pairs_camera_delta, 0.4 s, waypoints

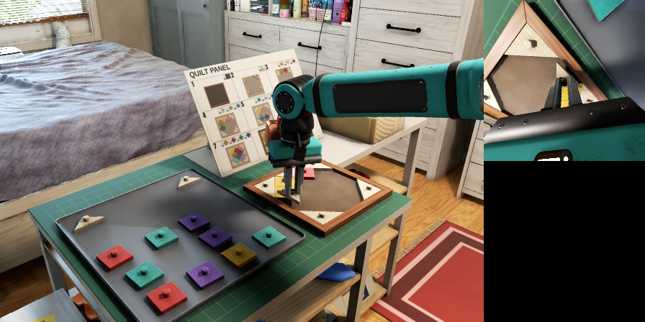R 120 65 979, 1 89 46, -98 10 -18, 13. Camera 1411, -1 -89 -45

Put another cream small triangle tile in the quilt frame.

position x=-1 y=+15 z=+8 rotation rx=+0.0 ry=+0.5 rz=+0.2 grip=-3
